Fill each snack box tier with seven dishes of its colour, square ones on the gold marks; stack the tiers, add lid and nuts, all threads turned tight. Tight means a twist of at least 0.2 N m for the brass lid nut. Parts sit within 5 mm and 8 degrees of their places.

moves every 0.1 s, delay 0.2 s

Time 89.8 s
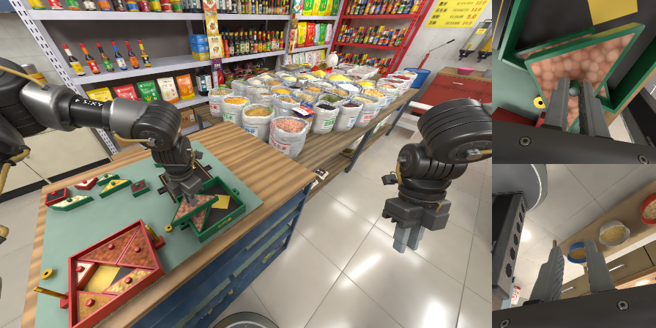C541 R593604292507591460599500517024e633516285 L456616335500600500581500441013e401524322

L523506498
L510504499
hold
L499500500
hold
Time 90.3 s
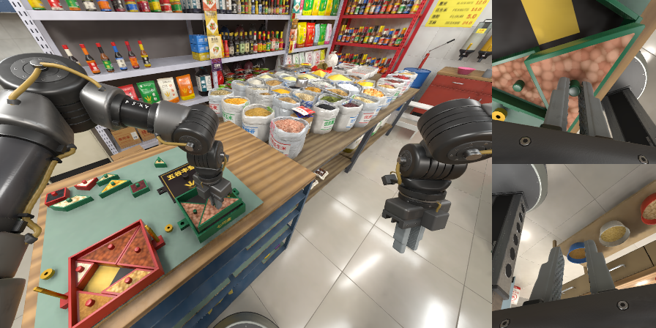C541 R592604292507591460599500517024e632516285 L473618334500600500581500441013e417525327

hold
hold
L500501500
L499503500
L499507500500501500500
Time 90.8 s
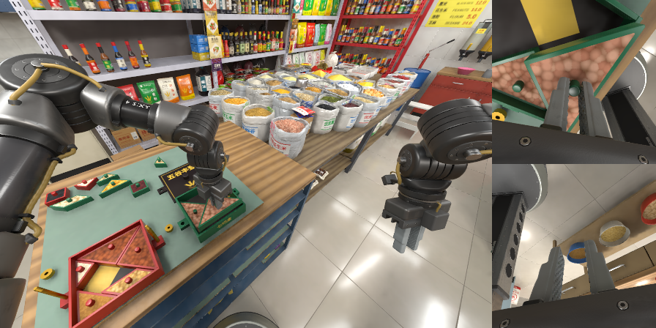C541 R592604292507591460599500517024e633516285 L473618334500600500581500441013e417526327

L500510500
L501511499
L502510499
L501510499
L501510500
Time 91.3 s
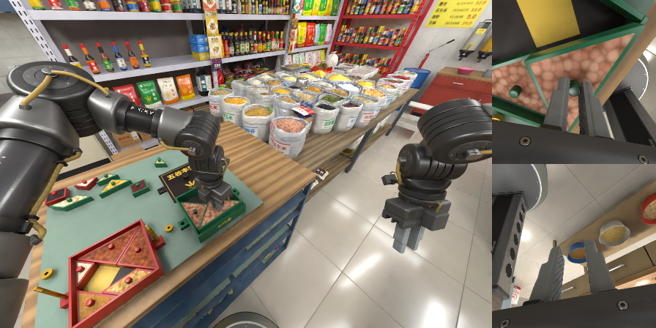C541 R593604292507591460599500517024e633516285 L473622334500600500580500441013e418529328

L500511500
L499511499
L499509499
L499507499
L500505500
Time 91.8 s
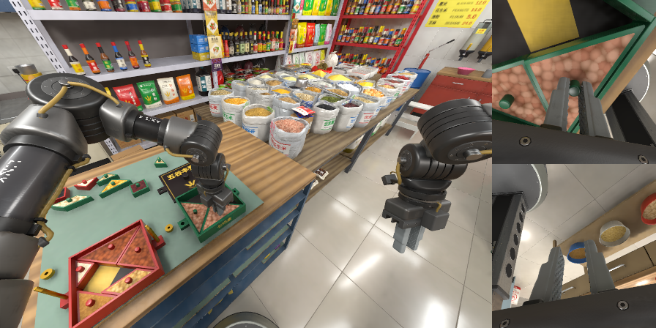C541 R593604292507591460599500517024e633516285 L474628334500600500580500441013e419533329

L500503500
hold
hold
hold
L500500500500500500512
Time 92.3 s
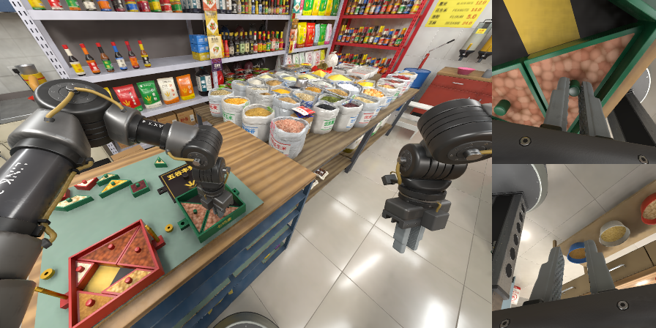C541 R593604292507591460599500517024e633516285 L474631334500600500580500441013e419535329

hold
hold
hold
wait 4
L500494499
L499487500
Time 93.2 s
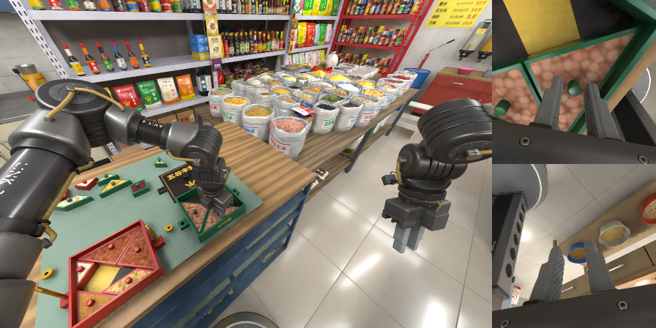C541 R593604292507591460599500517024e633516285 L474631334500600500580500441025e419535330

L496483501
L491483502500501500500
L480488506500503500500e482487493
L468495510500506500500
L456500514500508500500
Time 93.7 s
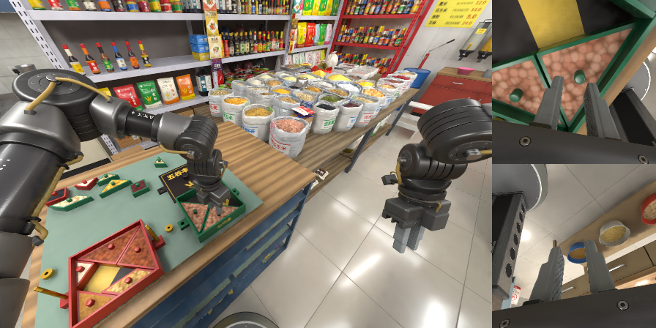C541 R592604292507591460599500517024e633516285 L471624335500600500580500440025e416531328

L447501516500509500500
L444500517500509500500
L444499517500509500500e461498482
L444500518500509501500e464497481
L445500518500510501500e468500482
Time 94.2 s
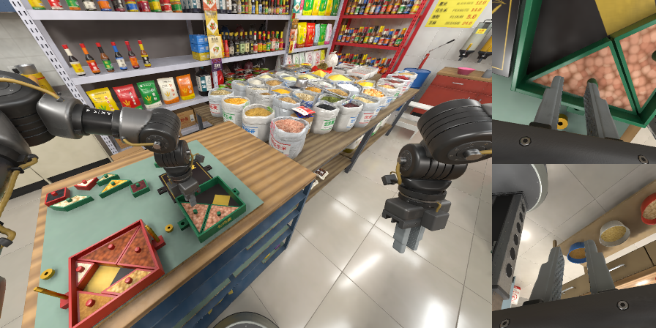C541 R593604292507591460599500517024e633516285 L446624343501600500570500428025e396530322

L445500517500510500500e470502482
L444499517500509500500e473501482
L444500517501509501500e478501484
L445500517501510501500e482501486
L445499518500510500500e485503489
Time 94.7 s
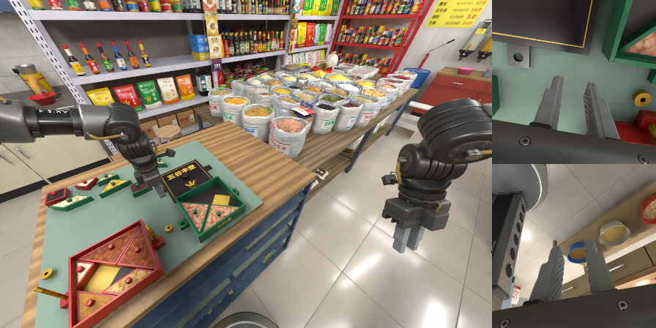C541 R593604292507591460599500517024e633516285 L416623352501600499556499417025e379529312

L445500518500509500500e487508492
L444501517500509501500e489510494
L444500517501510501500e495507498
L445500518501510501500e500507502
L447500517500509501500e504513507
